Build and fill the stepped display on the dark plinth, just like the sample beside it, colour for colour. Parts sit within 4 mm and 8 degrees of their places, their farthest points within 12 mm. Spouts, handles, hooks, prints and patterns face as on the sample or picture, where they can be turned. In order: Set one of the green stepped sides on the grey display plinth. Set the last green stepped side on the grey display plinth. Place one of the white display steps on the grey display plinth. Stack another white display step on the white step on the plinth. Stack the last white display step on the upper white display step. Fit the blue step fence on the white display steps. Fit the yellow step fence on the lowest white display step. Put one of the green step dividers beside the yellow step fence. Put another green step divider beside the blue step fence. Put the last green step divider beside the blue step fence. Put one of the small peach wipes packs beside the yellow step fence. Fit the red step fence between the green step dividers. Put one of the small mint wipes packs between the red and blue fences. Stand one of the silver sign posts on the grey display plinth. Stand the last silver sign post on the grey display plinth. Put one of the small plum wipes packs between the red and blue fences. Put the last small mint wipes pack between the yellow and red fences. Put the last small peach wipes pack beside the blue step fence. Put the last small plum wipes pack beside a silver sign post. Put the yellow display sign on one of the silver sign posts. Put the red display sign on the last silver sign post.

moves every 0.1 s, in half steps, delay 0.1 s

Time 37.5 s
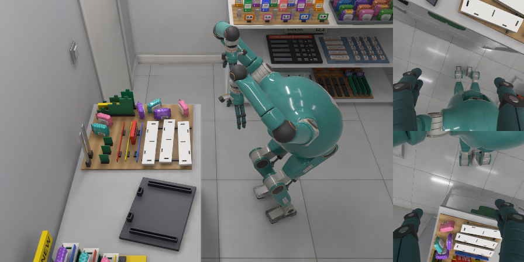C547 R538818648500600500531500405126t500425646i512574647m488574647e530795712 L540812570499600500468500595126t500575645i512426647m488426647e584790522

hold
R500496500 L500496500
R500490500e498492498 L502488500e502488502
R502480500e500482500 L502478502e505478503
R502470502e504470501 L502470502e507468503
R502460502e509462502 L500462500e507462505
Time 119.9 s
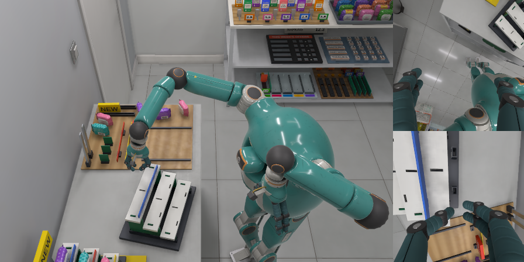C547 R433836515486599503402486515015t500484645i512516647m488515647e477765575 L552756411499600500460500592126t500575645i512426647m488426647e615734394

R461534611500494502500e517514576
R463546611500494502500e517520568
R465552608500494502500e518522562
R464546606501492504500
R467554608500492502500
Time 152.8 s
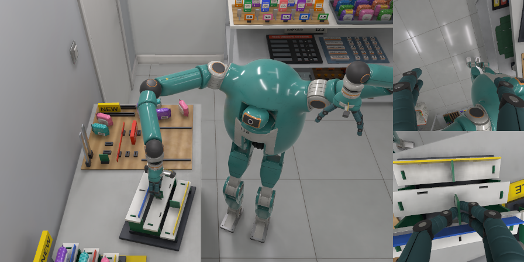C547 R456846489498599486476486404000t500492645i512507646m488507646e448776570 L625756498499600499407500538126t500575645i512426647m488426647e681735530

R500518500
R500512500
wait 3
Rt500521488i500482490m500483491
Rt500507497i500493498m500494498
Rt500499500i500501500m500501500
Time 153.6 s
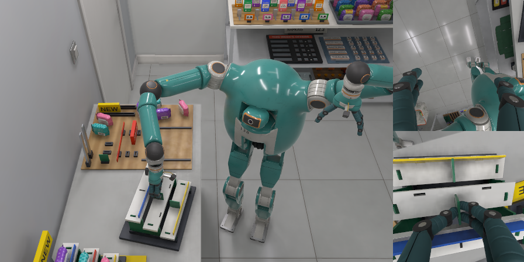C547 R456849489498599486476486404000t500491645i512507647m488508646e448778569 L625756498499600499407500538126t500575645i512426647m488426647e681734530

Rt500498500i500502500m500502500
Rt500497500i500503500m500503500
Rt500497500i500504500m500504500
Rt500497500
Ri500503500
Rt500498500i500502500m500502500
Ri500502500
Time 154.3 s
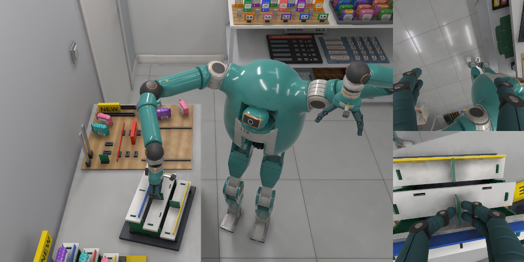C547 R456850489498599487476486404010t500486645i512513647m488513646e448778569 L625756498499600499407500538126t500575645i512426647m488426647e681735530

R500498500
R500490500t500499500
R500478500
R500460500
R498444502t500498500i500501500m500502500
R487440513
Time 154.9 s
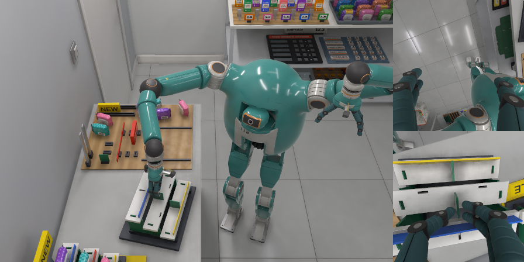C547 R456843489498599486476486404012t500485645i512514647m488514646e448776570 L625756498499600499407500538126t500575645i512426647m488426647e681735530

R472450529500498500500i500501500m500501500
R452466550500496500500e481478553
R431484567500494500500e476484567
R419502578500492500500
R416518584500492500500
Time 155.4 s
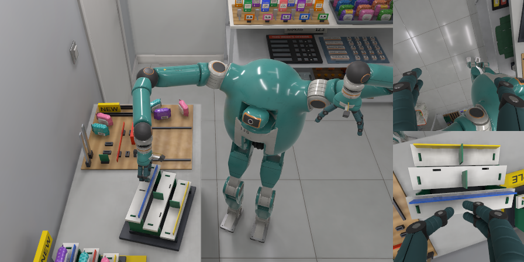C547 R443833501498599486480486403015t500483645i512515647m488515646e444770582 L625756498499600499407500538126t500575645i512426647m488426647e682734530

R414526583500492500500
R416534582500492500500
R416540582500492500500
R416540582500494502500
R417542580500494502500e499500549
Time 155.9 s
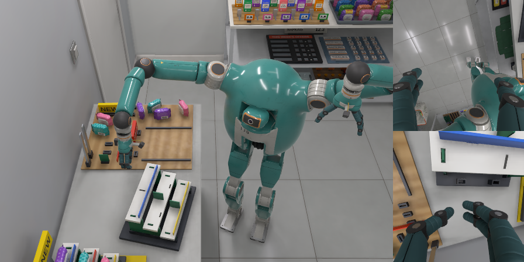C547 R420842524499599486487486402015t500483645i512515647m488515646e439772602 L625756498499600499407500538126t500575645i512426647m488426647e681734530

R417542580500492500500
R417540580500492500500
R417542580500492502500
R417542580500492502500
R421542577500492500500
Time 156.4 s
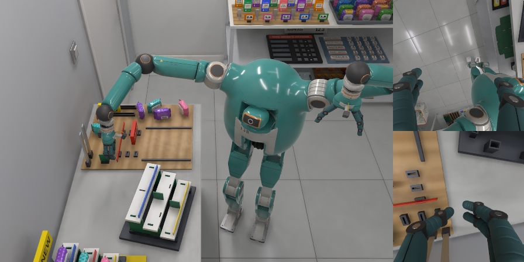C547 R397853547499599486494486401015t500483645i512515647m488515646e439774613 L625756498499600499407500538126t500575645i512426647m488426647e681734531

R434540564500494500500
R450538550500496502500
R468532532
R485522514
R495510503500498500500
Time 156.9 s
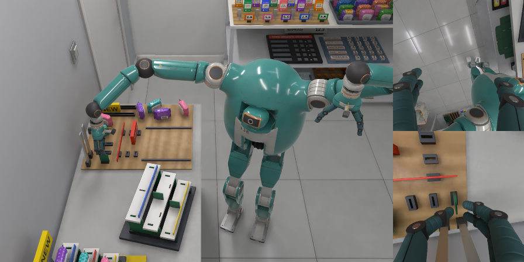C547 R383863561500599486498486401015t500483645i512515647m488515646e438781614 L625756498499600499407500538126t500575645i512426647m488426647e681734531

R500502500
hold
hold
R500506498
R500516498
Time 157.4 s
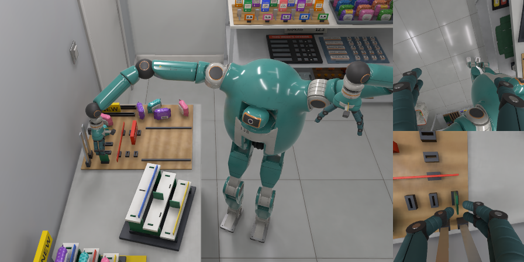C547 R382864561500599486499486401015t500483645i512515647m488515646e438782613 L625756498499600499407500538126t500575645i512426647m488426647e681734531

R502530498e500506490
R502536500
R500530500
R498520500t500503500i500496500m500496500
R500510500t500504500i500495500
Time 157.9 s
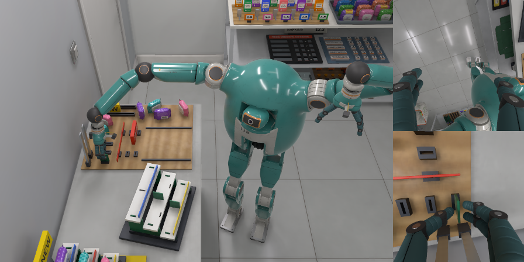C547 R383871561500599486499486401015t500483645i512515647m488515646e437784611 L625756498499600499407500538126t500575645i512426647m488426647e681734530

Ri500495500m500495500
Rt500504500i500495500m500495500
Rt500504501i500495500m500495500
Rt500504501i500494500m500495500
Rt500502500m500495500
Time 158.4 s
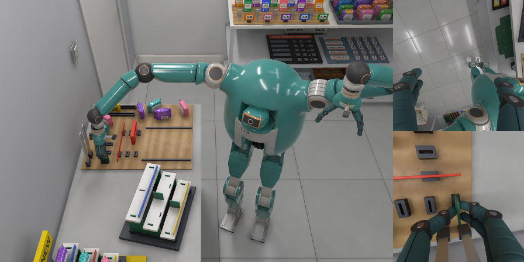C547 R383872561500599486499486401003t500489646i512508647m488509647e437785611 L625756498499600499407500538126t500575645i512426647m488426647e681734530

Rt500510495i500492496m500492497
Rt500522487i500484490m500484491
Rt500530480i500477486m500478486
Rt500528481i500478487m500479487
R500490500i500477488m500478488
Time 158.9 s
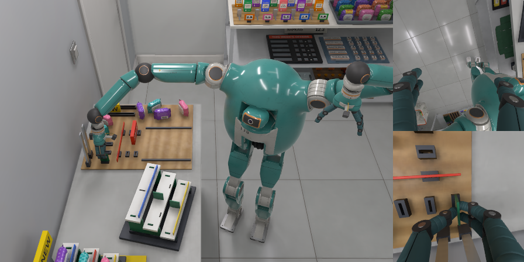C547 R383872561500599486499486401000t500492644i512506646m488506646e437785611 L625756498499600499407500538126t500575645i512426647m488426647e681734530

R502478498t500527483
R506460492
R515448482500502500500
R531440462502504500500
R547440442502504500500
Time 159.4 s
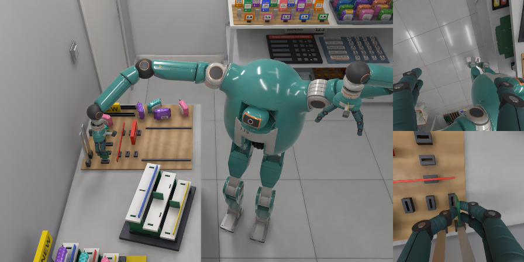C547 R385863558500599486498486401000t500492644i512506646m488507646e438781613 L625756498499600499407500538126t500575645i512426647m488426647e681734530

R558440428502506500500
R566444420502508500500
R571446414502508500500
R569446415502508500500e503482460
R569444415502508498500e506482454
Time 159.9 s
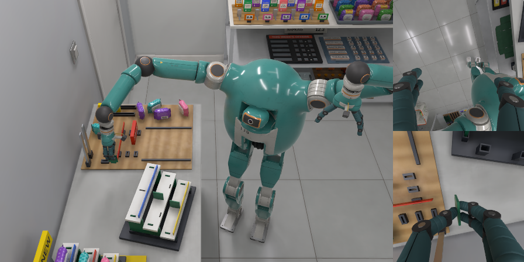C547 R402847537499599488492488401000t500492644i512506646m488507646e439775609 L625756498499600499407500538126t500575645i512426647m488426647e681734530

R571444414502508498500e507486447
R569446415502506500500e510486442
R569450415502506500500
R571450412500508498500
R573458412500508500500
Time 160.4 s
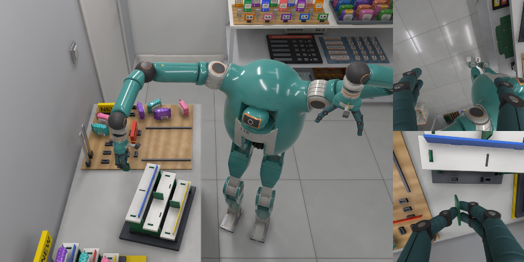C547 R421832513498599489484489402000t500492644i512506646m488507646e441770593 L625756498499600499407500538126t500575645i512426647m488426647e681735530

R571474414502508500500
R564488420502508500500
R548508440
R532520460500502500500e518504463
R514524480
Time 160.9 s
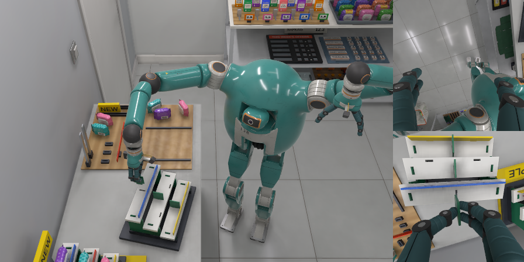C547 R438829493498600490479490403000t500492644i512506646m488507646e448770573 L625756498499600499407500538126t500575645i512426647m488426647e681735530

R505520495
hold
R498504500
hold
hold
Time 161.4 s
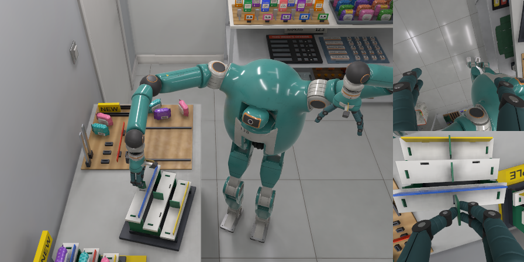C547 R439832491498600490478490403000t500492644i512506646m488507646e449771571 L625756498499600499407500538126t500575645i512426647m488426647e681734530

R503502503496502501500
R501506506494504501500
R499510506
R501512504498502500500
R500514500498500500500
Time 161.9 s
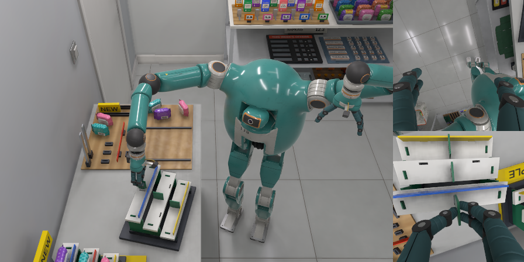C547 R439834492497599488476487404000t500492644i512506646m488507646e447771573 L625756498499600499407500538126t500575645i512426647m488426647e681734530

R500516500
R500518500
R500518500
R500516500
R500512500t500526484i500476487m500477487
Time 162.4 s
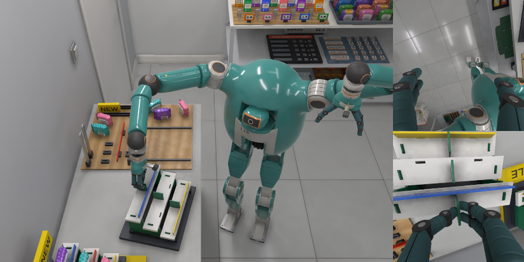C547 R439838492497599487477486404000t500492644i512506646m488507646e447773574 L625756498499600499407500538126t500575645i512426647m488426647e681734530

R500506500
R500502500
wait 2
Rt500514493i500487494m500488494
Rt500499500i500499500m500499500
Rt500499500i500501500m500501500
Rt500498500i500503500m500503500
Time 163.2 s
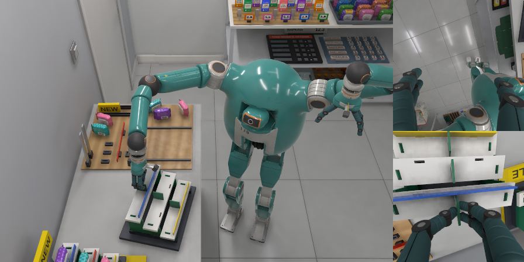C547 R439839492497599487477486404000t500490645i512507646m488507646e447774574 L625756498499600499407500538126t500575645i512426647m488426647e681734530

Rt500497500i500504500m500504500
hold
Ri500503500m500503500
Ri500504500m500503500
R500494500t500499500
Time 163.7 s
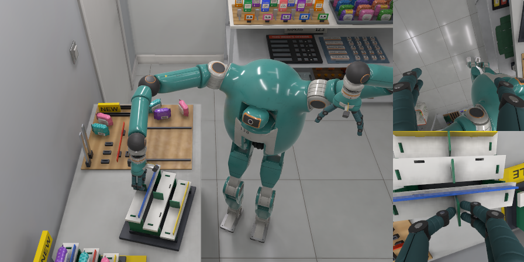C547 R439839492497599487477487404008t500487645i512511647m488511646e447774574 L625756498499600499407500538126t500575645i512426647m488426647e681734530

R500486500
R499472504500504500500t500491501i500509500m500509500
R496458509500508500500t500485501i500514500m500514500
R487454525500518500500
R476462550502534500500
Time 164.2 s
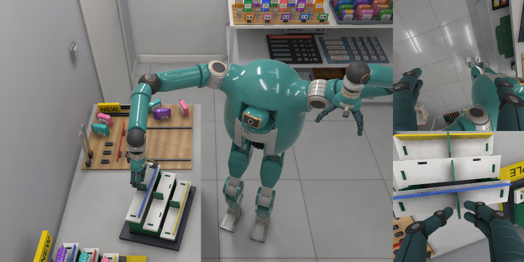C547 R439833493496599487474486404025t500479646i512520647m488520646e446772575 L625756498499600499407500538126t500575645i512426647m488426647e681734530

R464480576502552500500e482476566
R454498594502566498500e480478576
R447512604503572497500
R446522606503574497500
R446526606503574495500
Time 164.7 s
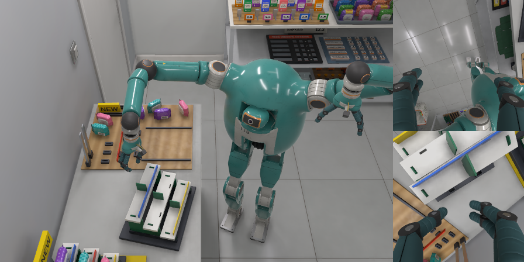C547 R428829514492599492430488429040t500471646i512528647m488527646e442766593 L625756498499600499407500538126t500575645i512426647m488426647e681734530

R447526604501574496500
R447528604502574498500
R448528606502574498500
R448530606501574496500
R448530606499574496500
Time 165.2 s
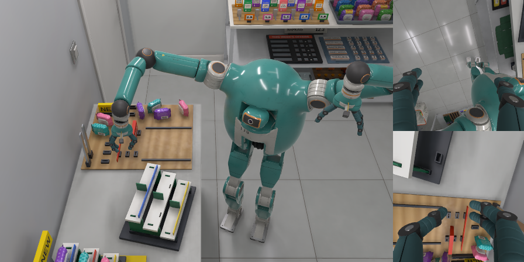C547 R413837544491600499401491492040t500471646i512528647m488527646e441767615 L625756498499600499407500538126t500575645i512426647m488426647e681734530

R446528604499574496500
R447528604499574496500
R448530606500574498500
R448528606500574498500
R446528606497574497500
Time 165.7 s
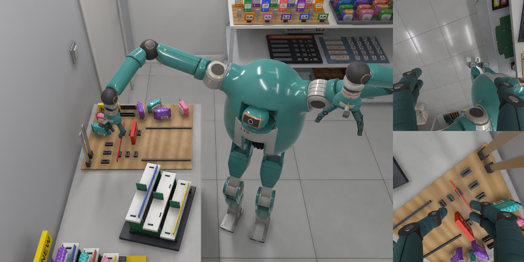C547 R399845574495600503420494560040t500471646i512528647m488527646e444766630 L625756498499600499407500538126t500575645i512426647m488426647e681734530

R446528604498574498500
R448528606498574498500
R448528606498572498500
R446528604498572500500
R447530602496572501500
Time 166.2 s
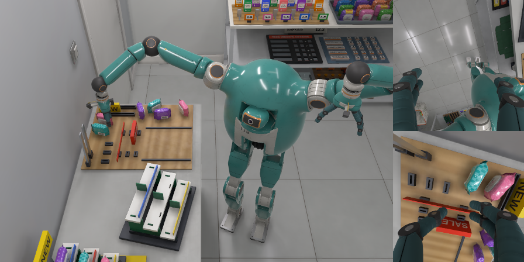C547 R385852603500600502479498598040t500471646i512528647m488527646e445766636 L625756498499600499407500538126t500575645i512426647m488426647e681734530

R453530592496566501500
R462530576498554500500
R474528551498536500500
R485522526500518500500
R492512510500508502500
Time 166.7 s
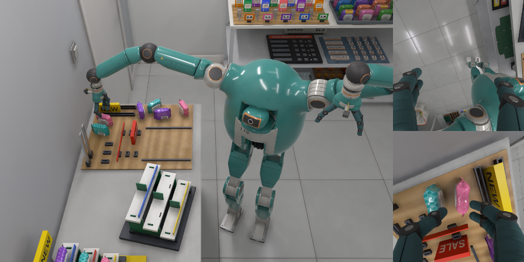C547 R373860626500600500534500594040t500471646i512528647m488527646e442773631 L625756498499600499407500538126t500575645i512426647m488426647e681734530

R499506504
hold
R500500500
hold
hold
R500504502
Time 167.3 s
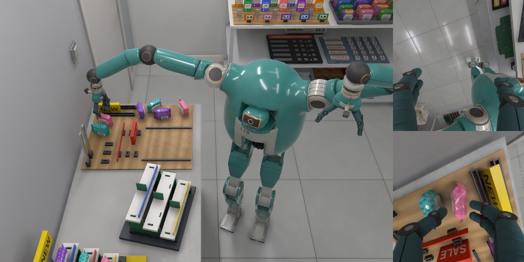C547 R372862628500600500537500593040t500471646i512528647m488527646e441775631 L625756498499600499407500538126t500575645i512426647m488426647e681734530

R501510504
R501524504500498500500
R501536504
R500538502
R500532500t500505500i500496500m500497500
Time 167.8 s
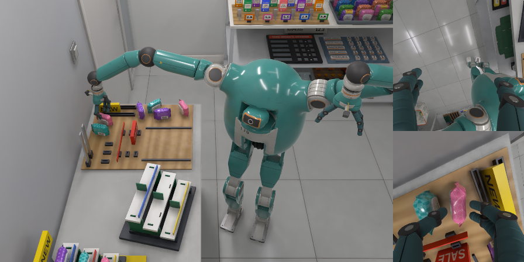C547 R373867629500600500536500593040t500471646i512528647m488527646e441777629 L625756498499600499407500538126t500575645i512426647m488426647e681734530

R500518500t500513500i500488500m500489500
R500506500500500500500i500488500m500489500
Rt500506500i500495500m500490500
Rt500505499i500494499m500495500
Ri500497499m500499499
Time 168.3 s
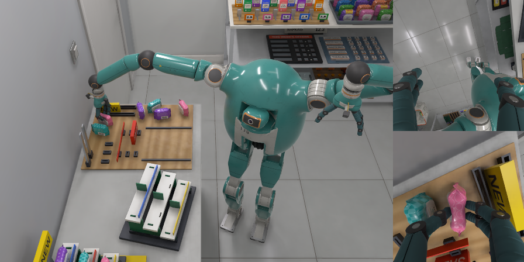C547 R373871629500600500536500593021t500481646i512519647m488518647e440780628 L625756498499600499407500538126t500575645i512426647m488426647e681734530

R500498500t500505498i500496499m500499499
R500490500t500505498
R500478500
R500458500
R500438500
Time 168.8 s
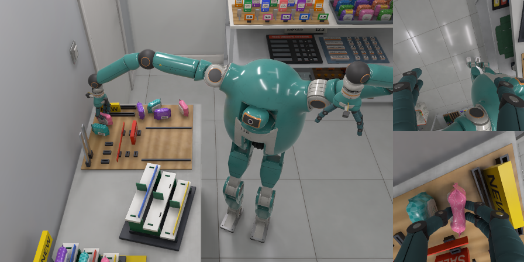C547 R373869629500600500536500593016t500484645i512517647m488518646e440779629 L625756498499600499407500538126t500575645i512426647m488426647e681734530

R505428497500498500500
R512426489500494498500
R528434469500488498500
R544446447500482500500
R560456427500472500500
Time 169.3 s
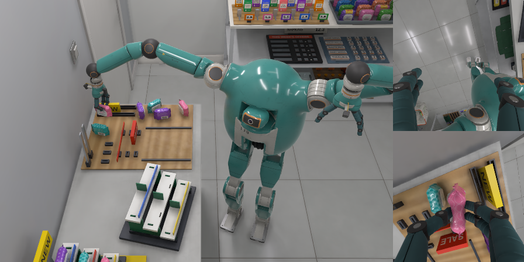C547 R376851625500600500531500595016t500484645i512517647m488518646e445768636 L625756498499600499407500538126t500575645i512426647m488426647e681734530

R571466414500466500500
R576472407500466500500
R575474405502464498500
R575472405502464498500
R576472407500464498500
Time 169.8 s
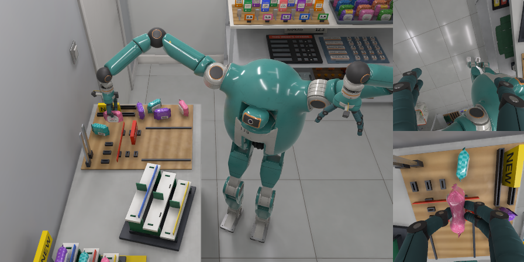C547 R394842602499600500501500600016t500485645i512516647m488518646e451760644 L625756498499600499407500538126t500575645i512426647m488426647e681734530

R576472407498464498500
R577474405500464498500
R577474405500464498500
R575474405500464498500
R576472407500466500500
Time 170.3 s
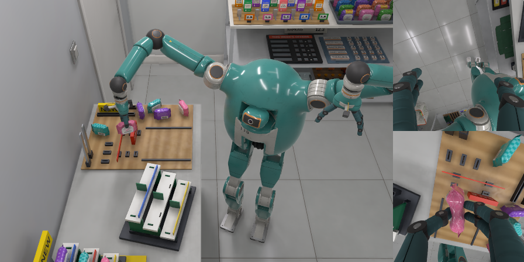C547 R415834575500600500467500594016t500485645i512516647m488518646e449761640 L625756498499600499407500538126t500575645i512426647m488426647e681734530

R578472407500466500500
R577474405500464498500
R575474405500464498500
R575474405500464500500e479516415
R575476405500464500500e485514407
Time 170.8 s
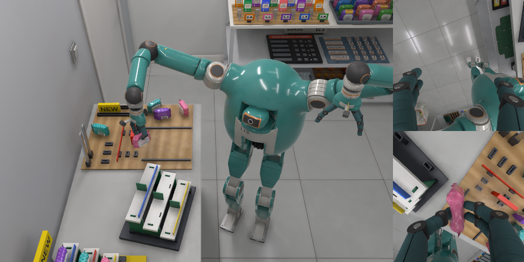C547 R436827549500600500437500578016t500485645i512516647m488518646e442766624 L625756498499600499407500538126t500575645i512426647m488426647e681734530

R577480405500464500500e492512399
R577488405500464500500
R576502407500464500500
R574512408500466498500
R571532412500468498500
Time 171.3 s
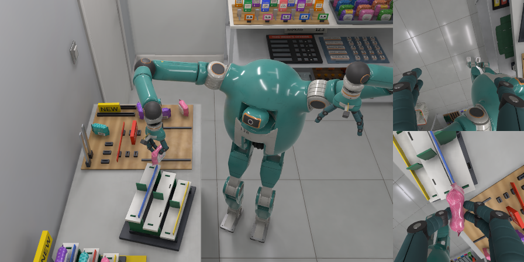C547 R457823523500600501414499552016t500485645i512516647m488518646e440770595 L625756498499600499407500538126t500575645i512426647m488426647e681735530

R566550420498468500500
R556564430498472500500
R545570443500478500500
R529568463500486500500e519528459
R516560478498494500500
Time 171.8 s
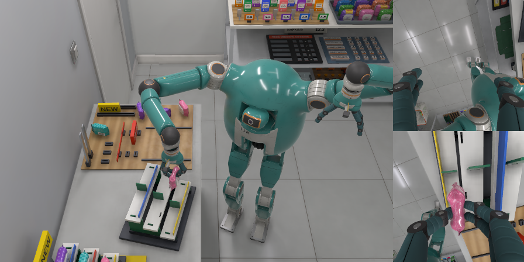C547 R474837502500600501403500526016t500485645i512516647m488518646e447780571 L625756498499600499407500538126t500575645i512426647m488426647e681735530

R506540490498498500500
R502528500
R500510500
hold
R500500500
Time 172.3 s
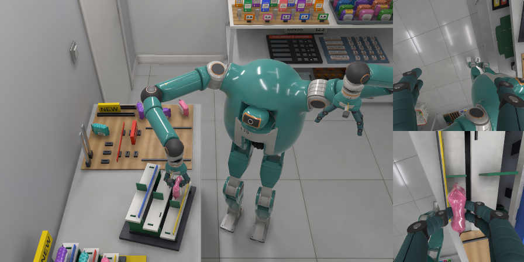C547 R476848499500600501403500523016t500485645i512516647m488518646e449784568 L625756498499600499407500538126t500575645i512426647m488426647e681734530

hold
hold
R502502502
R505504503
R505510505
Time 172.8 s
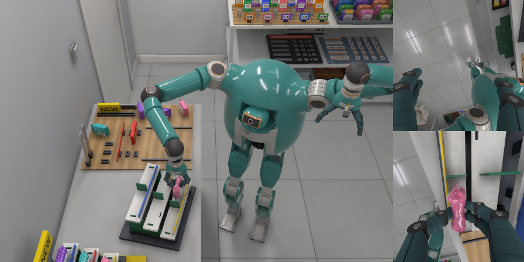C547 R477848500500600501403500523016t500485645i512516647m488518646e449784568 L625756498499600499407500538126t500575645i512426647m488426647e681734530

R503518503
R500522502
R502522500
R502522500
R500522500
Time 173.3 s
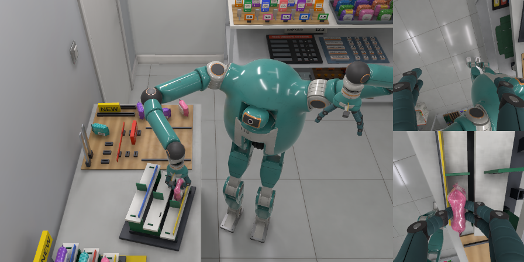C547 R477853500500600501403500523016t500485645i512516647m488518646e448786568 L625756498499600499407500538126t500575645i512426647m488426647e681734530

R498516500
R500510498
R500506500
hold
Rt500502500m500498500
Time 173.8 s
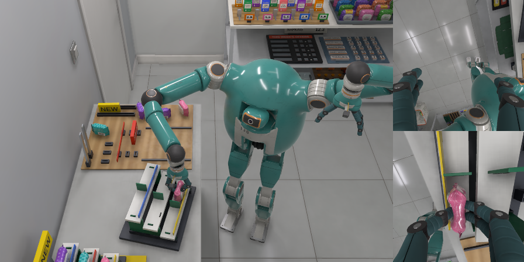C547 R477857500500600501403500523015t500485645i512516647m488517646e449788568 L625756498499600499407500538126t500575645i512426647m488426647e681734530

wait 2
Rt500499500i500501500m500501500
Rt500493500i500505500m500505500
Rt500490500i500508500m500507500
Rt500491500m500506500
hold
